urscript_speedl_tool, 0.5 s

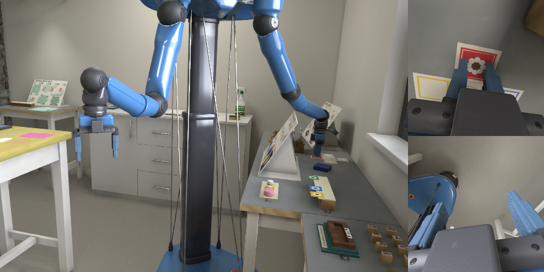R -313 280 916, 0 100 0, -92 0 -39, 94. L 671 478 1746, 0 100 1, 23 0 97, 26. Base. Camera 1318, 1 22 98, 100 -4 0

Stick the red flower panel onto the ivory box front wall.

speedl(in_tool([0.000, 0.000, 0.000, 0.00, 0.00, 0.00]), a=5) # right
rq_move(0) # right
speedl(in_tool([-0.001, 0.001, 0.014, 0.00, 0.00, 0.00]), a=5) # left
rq_move(184) # left
set_base([0.000, 0.000, 0.000])
